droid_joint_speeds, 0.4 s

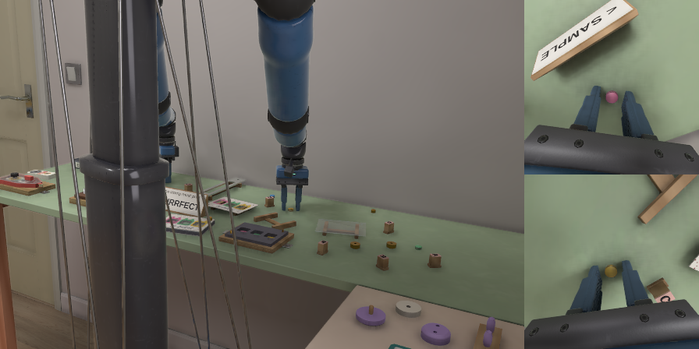R joints -35 39 39 0 -78 -7, 540 103 16, 0 0 -100, -67 74 0, 32. L joints 46 37 42 0 -80 -73, 465 613 17, 0 0 -100, 46 89 0, 33. Torso joints 738. Base. Camera -683 -836 516, 73 63 -25, 66 -75 3

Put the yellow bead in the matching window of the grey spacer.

[0.00, 0.00, 0.01, 0.00, -0.01, 0.00, 0.87, 0.00, 0.00, 0.00, 0.00, 0.00, 0.00, 0.65, 0.000, 0.000, 0.000, 0.000]
